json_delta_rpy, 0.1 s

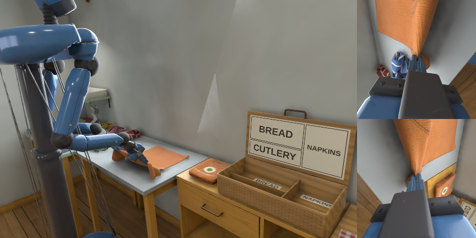R 340 -220 907, 58 0 -82, 82 -1 58, 3. L 342 100 906, 58 0 -82, -82 1 -58, 3. Base. Camera -470 -1396 1547, 66 70 -27, 71 -70 -7

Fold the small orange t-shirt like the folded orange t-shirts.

{"right": {"position": {"x": -11.0, "y": -0.1, "z": -9.6}, "grip": 0.02}, "left": {"position": {"x": -10.5, "y": 0.2, "z": -9.7}, "grip": 0.01}}
